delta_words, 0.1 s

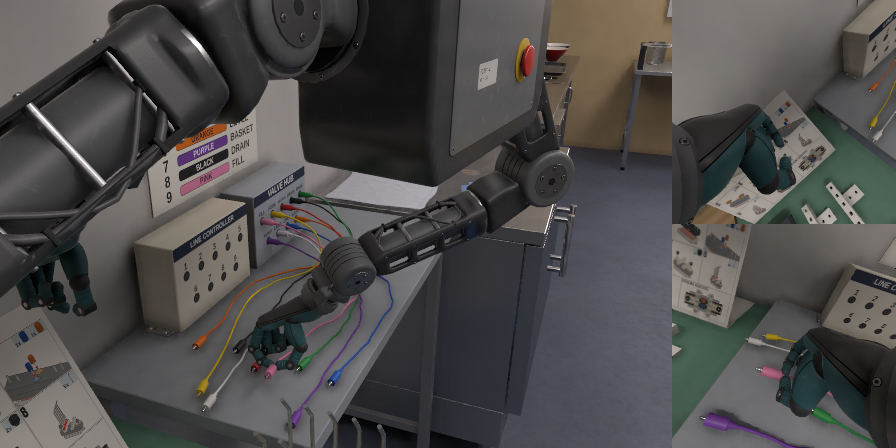R -103 634 882, -11 95 -29, -90 2 43, 0, tips 16 38 106, 20 53 107, 6 45 63, -10 43 56. L -324 406 675, 18 98 -11, 82 -21 -54, 8, tips 17 -30 107, 18 -64 108, 6 -44 74, -10 -40 66. Base. Camera 672, 0 39 92, 100 0 0

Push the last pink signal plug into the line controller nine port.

R left 1 up 7 away 47 tipnear 1 cw 13 tipright 2t502512493i501489494m500499501r500500500 L right 0 open 1t500501500i500500500m500500500r500500500 B500500500
